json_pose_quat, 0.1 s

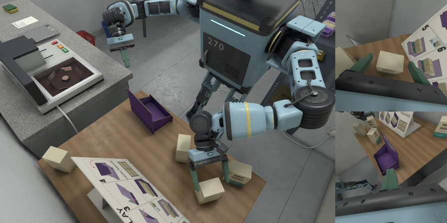R 496 -240 1093, 27 69 -67, 92 -40 -4, 0. L 599 339 996, 35 65 -67, 88 -48 0, 97. Base. Camera 863 370 1644, -45 -42 -79, -72 70 3
{"right": {"position": [0.496, -0.240, 1.093], "rotation": [0.238, -0.767, -0.495, -0.331], "gripper": 0.000}, "left": {"position": [0.599, 0.339, 0.996], "rotation": [0.209, -0.786, -0.467, -0.348], "gripper": 0.097}, "base": [0.000, 0.000, 0.000]}

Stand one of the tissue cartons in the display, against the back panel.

{"left": {"position": [0.606, 0.345, 0.980]}}
